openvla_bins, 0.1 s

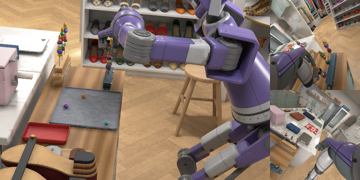R -80 -501 1960, -9 89 46, -99 -11 2, 96, tips 15 -12 123, 21 106 124, 4 106 125, -13 107 122. L -110 -150 1860, -11 88 47, 67 41 -61, 1, tips 18 -35 106, 19 -57 108, 7 -45 62, -10 -43 55. Base. Camera 879, 9 -89 -46

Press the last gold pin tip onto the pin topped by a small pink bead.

128 128 128 128 128 128 255 128 128 128 128 128 128 128 128 128 128 128 128 128 130 129 128 128 128 1 127 127 127 128 128 128 128 128 128 128 128 128 128 128 128
